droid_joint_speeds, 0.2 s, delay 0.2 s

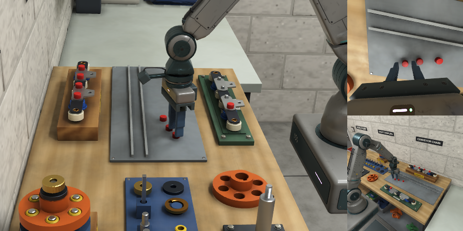R joints 5 26 3 117 -2 38 -15, 501 -17 27, 0 0 -100, 26 -97 0, 35. Torso joints 516. Base. Camera 643 1259 698, -9 -89 -44, -100 8 5

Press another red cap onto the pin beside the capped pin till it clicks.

[-0.01, 0.03, 0.00, 0.00, 0.00, -0.03, 0.01, 0.68, 0.000, 0.000, 0.000, 0.00]
